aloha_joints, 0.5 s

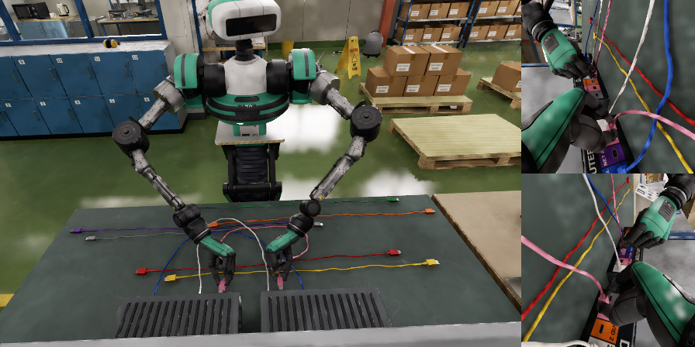R joints 65 40 -95 82 65 -10 -51, 587 -86 50, 70 -1 -71, 2 100 0, 2, tips 19 35 124, 16 59 125, 6 45 63, -10 43 56, -22 41 51. L joints 74 39 -108 84 28 -7 -7, 581 82 53, 71 3 -70, -3 100 1, 2, tips 15 -35 124, 16 -59 125, 7 -45 63, -10 -43 56, -22 -42 51. Torso joints 337. Base. Camera 1079 38 795, -81 0 -59, 2 100 -3
[1.288, 0.677, -1.881, 1.466, 0.485, -0.119, -0.126, 0.02, 0.015, -0.035, 0.124, 0.016, -0.059, 0.125, 0.007, -0.045, 0.063, -0.010, -0.043, 0.056, -0.022, -0.042, 0.051, 1.142, 0.690, -1.665, 1.425, 1.130, -0.172, -0.894, 0.02, 0.019, 0.035, 0.124, 0.016, 0.059, 0.125, 0.006, 0.045, 0.063, -0.010, 0.043, 0.056, -0.022, 0.041, 0.051, 0.337, 0.000, 0.000, 0.000]

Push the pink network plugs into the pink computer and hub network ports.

[1.347, 0.614, -1.981, 1.372, 0.531, -0.019, -0.121, 0.00, 0.020, -0.048, 0.120, 0.018, -0.047, 0.121, 0.007, -0.045, 0.062, -0.010, -0.043, 0.056, -0.022, -0.042, 0.051, 1.262, 0.645, -1.843, 1.359, 1.512, -0.085, -1.168, 0.00, 0.017, 0.047, 0.120, 0.018, 0.046, 0.120, 0.006, 0.045, 0.062, -0.010, 0.042, 0.056, -0.022, 0.042, 0.051, 0.336, 0.000, 0.000, 0.000]
